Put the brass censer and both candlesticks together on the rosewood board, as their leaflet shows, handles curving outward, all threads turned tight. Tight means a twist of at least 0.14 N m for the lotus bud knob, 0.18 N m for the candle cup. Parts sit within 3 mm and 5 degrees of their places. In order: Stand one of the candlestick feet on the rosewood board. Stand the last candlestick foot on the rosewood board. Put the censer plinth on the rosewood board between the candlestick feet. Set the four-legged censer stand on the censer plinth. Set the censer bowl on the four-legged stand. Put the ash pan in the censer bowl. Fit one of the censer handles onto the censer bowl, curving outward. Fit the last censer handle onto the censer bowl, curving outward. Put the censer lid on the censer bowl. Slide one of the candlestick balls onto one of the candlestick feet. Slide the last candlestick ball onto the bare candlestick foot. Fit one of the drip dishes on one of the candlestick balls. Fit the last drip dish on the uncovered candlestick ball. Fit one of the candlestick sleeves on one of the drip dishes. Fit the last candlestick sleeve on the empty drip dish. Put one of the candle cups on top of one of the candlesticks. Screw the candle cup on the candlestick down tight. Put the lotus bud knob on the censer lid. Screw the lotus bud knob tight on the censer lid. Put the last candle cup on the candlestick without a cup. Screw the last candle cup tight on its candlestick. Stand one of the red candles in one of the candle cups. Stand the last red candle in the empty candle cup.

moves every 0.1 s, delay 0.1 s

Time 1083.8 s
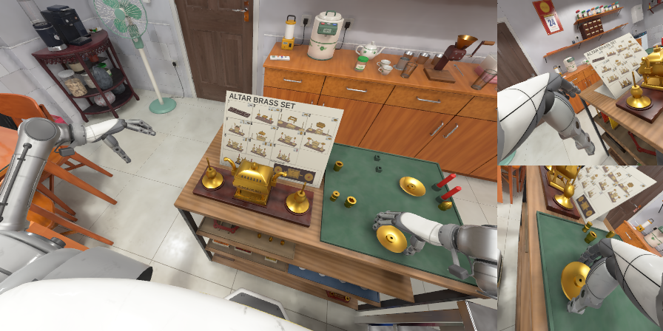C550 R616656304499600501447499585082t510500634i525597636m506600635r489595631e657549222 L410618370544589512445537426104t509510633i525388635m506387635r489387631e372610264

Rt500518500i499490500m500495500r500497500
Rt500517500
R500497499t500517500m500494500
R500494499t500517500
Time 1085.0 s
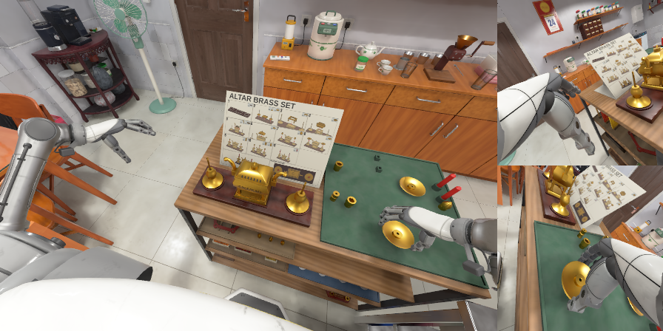C550 R616647304499600501447498585080t511502634i525597636m507599636r488594631e657540221 L410618370544589512445537426104t509510633i525388635m506387635r489387631e372610264

Rt500518500
Rt500518500r501497500
Rt500518500
Rt500518500
Rt500518500
Rt500518500
R500493498t500518500
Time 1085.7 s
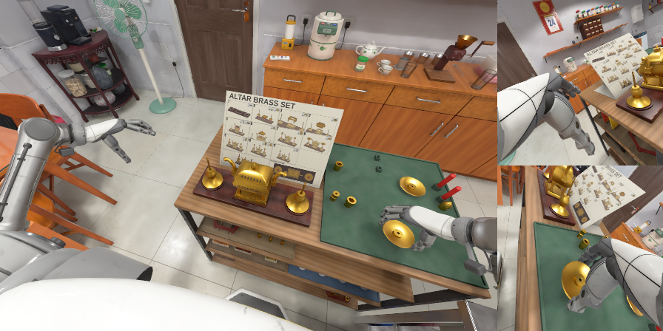C550 R616646304499600501447499585080t511502634i525597636m507599636r489594631e657540221 L410618370544589512445537426104t509510633i525388635m506387635r489387631e372610264

R500482498t499518500
R500469499t499518500
R500457500t499518500
R500449500t499518500e491456491
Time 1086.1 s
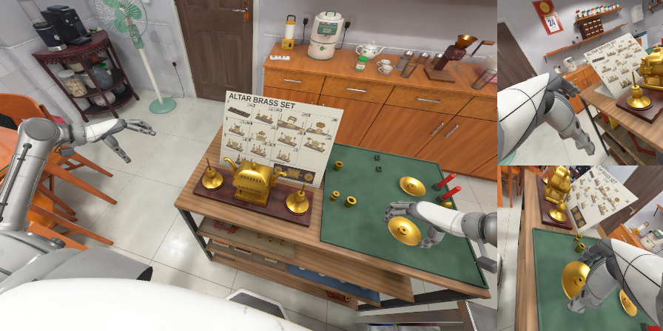C550 R616637304499600501447498585080t511502634i525597636m507599636r489594631e656533220 L409618370544589512444537426104t509510633i525388635m506387635r489387631e372610264

R500444500t499518500e490463482
R495445499t499518500e492478476
R487445501t499518500e494488479
R478453506499501500500t499518500
